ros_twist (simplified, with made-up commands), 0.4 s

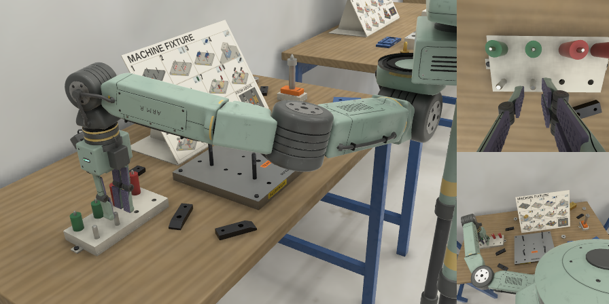R 742 329 68, 0 0 -100, -29 -96 0, 26. Base. Camera 241 1002 581, 32 -83 -45, -94 -33 -6

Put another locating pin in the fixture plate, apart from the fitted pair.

twist: {linear: {x: 0.000, y: 0.000, z: -0.040}, angular: {x: 0.00, y: 0.00, z: -0.02}}
gripper: {position: 0.008}
cmd_vel: {linear: {x: 0.000, y: 0.000}, angular: {z: 0.000}}
